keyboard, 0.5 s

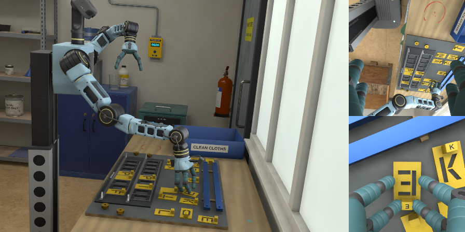R 96 616 1339, 23 97 -10, -41 0 -91, 30, tips 19 -23 131, 19 23 131, -19 14 129, -19 -14 129. L -232 208 1932, 3 94 -34, 99 1 10, 112, tips 19 66 131, 19 -66 131, -19 -66 131, -19 66 131. Base. Camera 652, 2 23 97, 100 -7 0

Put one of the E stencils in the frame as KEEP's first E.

R> a36 r45 w35 q30
